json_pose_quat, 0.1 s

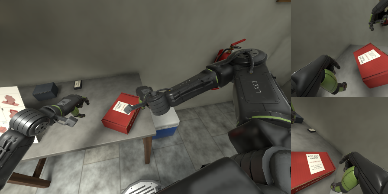R 472 -152 193, 33 0 -94, 94 -3 33, 44, tips 15 6 124, 15 88 126, 6 44 75, -10 40 66, -22 39 60. L 518 117 198, 30 -18 -94, -81 47 -35, 30, tips 15 -16 125, 15 -78 126, 6 -43 75, -10 -40 67, -21 -39 59. Base. Camera 98 -30 627, 64 -26 -72, -38 -93 0
{"right": {"position": [0.472, -0.152, 0.193], "rotation": [0.117, 0.707, 0.687, 0.123], "gripper": 0.044, "thumb": [0.015, 0.006, 0.124], "index": [0.015, 0.088, 0.126], "middle": [0.006, 0.044, 0.075], "ring": [-0.010, 0.040, 0.066], "little": [-0.022, 0.039, 0.060]}, "left": {"position": [0.518, 0.117, 0.198], "rotation": [0.088, -0.491, 0.853, -0.154], "gripper": 0.030, "thumb": [0.015, -0.016, 0.125], "index": [0.015, -0.078, 0.126], "middle": [0.006, -0.043, 0.075], "ring": [-0.010, -0.040, 0.067], "little": [-0.021, -0.039, 0.059]}, "base": [0.000, 0.000, 0.000]}

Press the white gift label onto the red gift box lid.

{"right": {"position": [0.468, -0.156, 0.196], "rotation": [0.121, 0.697, 0.695, 0.128], "gripper": 0.045, "little": [-0.021, 0.039, 0.060]}, "left": {"position": [0.518, 0.116, 0.198], "gripper": 0.029, "thumb": [0.015, -0.016, 0.124], "index": [0.015, -0.077, 0.126], "little": [-0.021, -0.038, 0.058]}}
